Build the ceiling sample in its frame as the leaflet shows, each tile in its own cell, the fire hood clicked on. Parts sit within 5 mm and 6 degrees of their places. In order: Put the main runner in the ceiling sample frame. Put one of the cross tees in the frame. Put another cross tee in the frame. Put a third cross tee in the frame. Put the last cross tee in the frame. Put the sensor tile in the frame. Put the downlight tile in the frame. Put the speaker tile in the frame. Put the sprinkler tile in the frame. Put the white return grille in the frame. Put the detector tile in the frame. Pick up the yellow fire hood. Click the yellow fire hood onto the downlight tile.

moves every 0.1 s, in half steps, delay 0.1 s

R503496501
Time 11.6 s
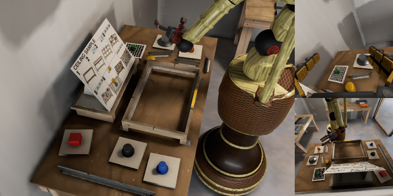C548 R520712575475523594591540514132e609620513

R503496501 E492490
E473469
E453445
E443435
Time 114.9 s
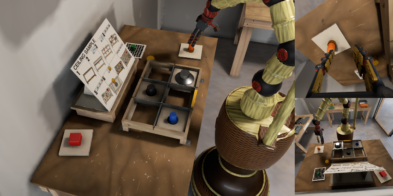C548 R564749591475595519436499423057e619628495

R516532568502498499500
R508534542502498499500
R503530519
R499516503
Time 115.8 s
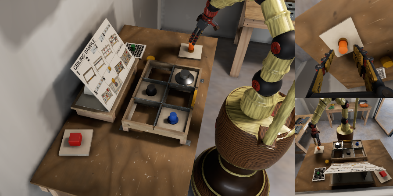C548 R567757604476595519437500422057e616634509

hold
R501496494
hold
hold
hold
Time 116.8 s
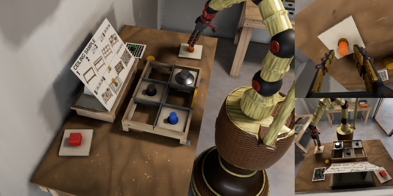C548 R565763606476595519437500423057e613636513

R494532506
R496514500
hold
R502496499
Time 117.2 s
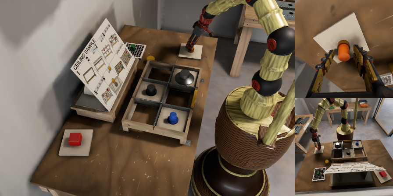C548 R563772608476595519437499423057e611640518

Re504514491
Re504514491
hold
hold
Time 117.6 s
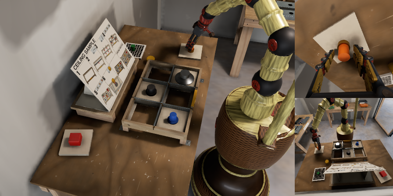C548 R564772608476595519437500423057e611641517

R501496497500502500460
R501498497500502500460
R501496497501500502460
hold
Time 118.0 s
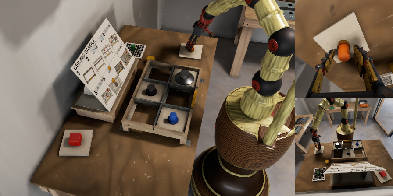C548 R563772608476595520436500423057e611642517

R503496498500500500460
R503496498500500500460
R502496499500500500460
R501496497
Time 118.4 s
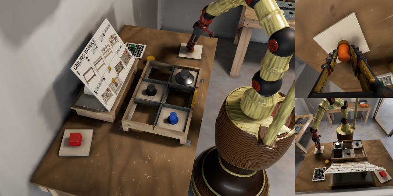C548 R564772608476595520436500423033e612642517

hold
hold
hold
hold
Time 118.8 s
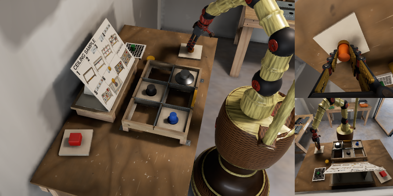C548 R564772608476595520436500423032e612642517

R502480499
R501458497
R501428497
R501406490
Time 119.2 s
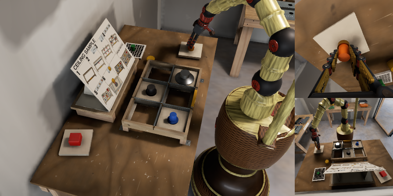C548 R563767608476595520436500423032e612640516

R498392478
R493392459
R486408436499500498500
R481424417499502498500
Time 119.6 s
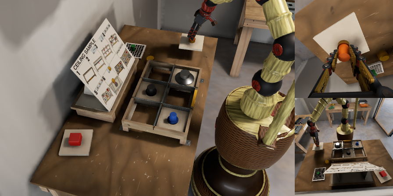C548 R562746602476595520436500423032e616632505

R478448401
R476468390497502499500
R475486386
R474494387496500500500
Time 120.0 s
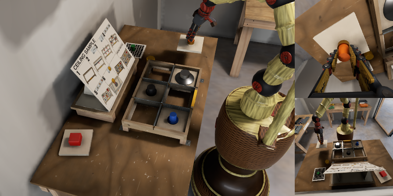C548 R557737582477595520435501424032e620626489

R473498385496500500500
R474498384
R474498384496502498500
R474498384
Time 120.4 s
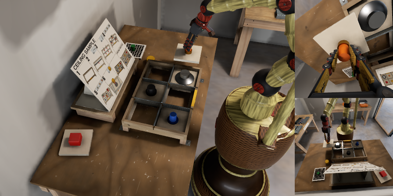C548 R551737559477595520434500425032e626624476

R474498387
R474498387496500500500
R474496387
R474498387496502500500
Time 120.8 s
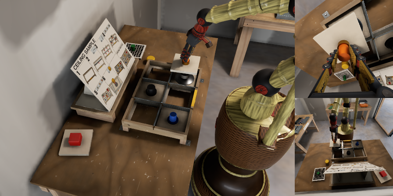C548 R545737536479596519433500426032e633623468

R474498387
R475500388496500500500
R477502392496500500500
R477508396
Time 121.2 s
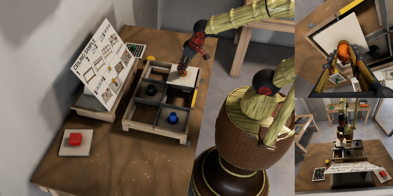C548 R539738513479596518432499426032e639623466

R478516405496500500500
R481526417494500499500
R488530446
R495530473
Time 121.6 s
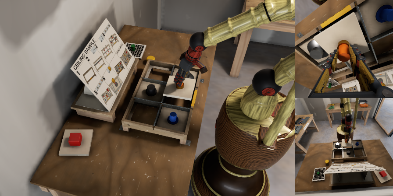C548 R534742495480597517432499427032e638623468

R502518492498500501500
R503504498
hold
hold
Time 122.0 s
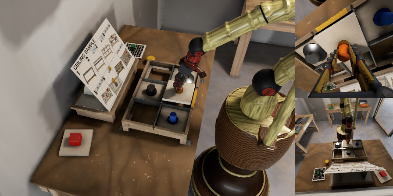C548 R534745493480597516432498427032e636624469

hold
hold
R504496502
R505496504
hold
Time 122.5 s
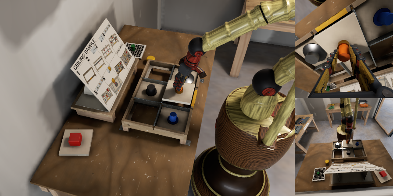C548 R533746493480597516432498427032e636624469

R502496503
hold
hold
R504500500
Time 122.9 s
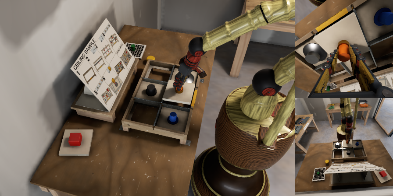C548 R534746493480597516432498427032e636624469

R506506499498500501500
R506512499
R503514501
R500512504
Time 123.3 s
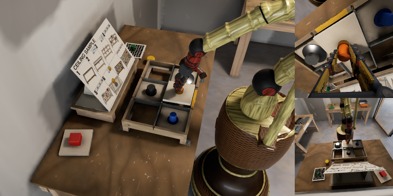C548 R534747493479597516432497427032e636624469

R499508506
R500506504501500502500
R504510500505500504500
R507518496508500505500
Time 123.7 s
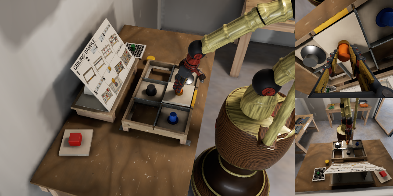C548 R534750493480597516432497427032e633625469

R506524494509500506500
R506528494
R506526499
R506520501500500500500
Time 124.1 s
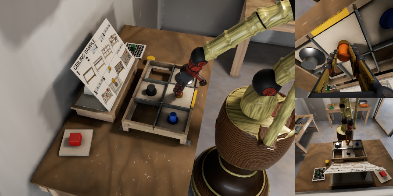C548 R534755492476595521432499427032e633626469

R504514502
Re502520499
hold
hold
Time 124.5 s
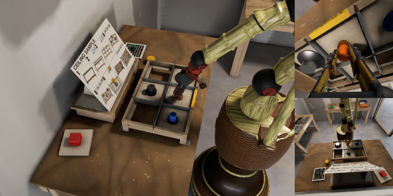C548 R534759492477595521432499427032e632628470

hold
R501500502500500500519
hold
hold
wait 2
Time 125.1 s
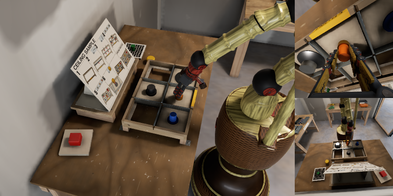C548 R534759492477595521432499427034e632628470

R503496501
hold
hold
hold
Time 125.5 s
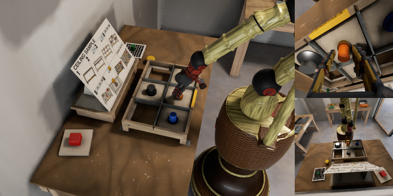C548 R534759492477595521432499427051e632628470

hold
R503480501500500500503e513504499
R502462503
R495442515
R487434532500498500500
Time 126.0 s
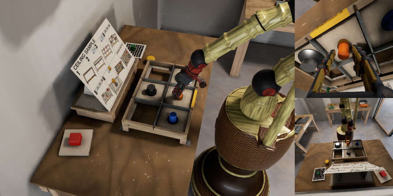C548 R534756492477595521432499427051e635628469

R469446560500496500500
R456468584501494502500
R451486599501492502500
R451492602501492502500
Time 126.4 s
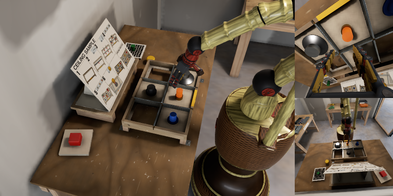C548 R529746503476595520434499425054e633626469

R452494604504492502500
R451496602504492502500
R452496601504492502500
R451498602504492502500
